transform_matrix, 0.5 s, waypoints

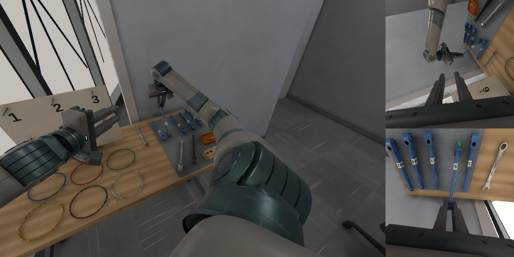R 621 -726 135, 36 -30 -88, 63 78 0, 13. L 529 -374 315, 25 -95 -21, 8 24 -97, 28. Camera 95 -81 626, 35 -69 -63, -89 -45 0
right matrix: -0.685 0.632 0.362 0.621 0.559 0.775 -0.295 -0.726 -0.467 0.000 -0.884 0.135; gripper: 0.013
left matrix: -0.966 0.076 0.249 0.529 -0.225 0.236 -0.945 -0.374 -0.131 -0.969 -0.211 0.315; gripper: 0.028

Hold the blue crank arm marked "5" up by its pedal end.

right matrix: -0.667 0.625 0.406 0.594 0.532 0.781 -0.327 -0.704 -0.521 -0.002 -0.853 0.166; gripper: 0.009
left matrix: -0.965 0.076 0.249 0.529 -0.226 0.236 -0.945 -0.374 -0.131 -0.969 -0.211 0.315
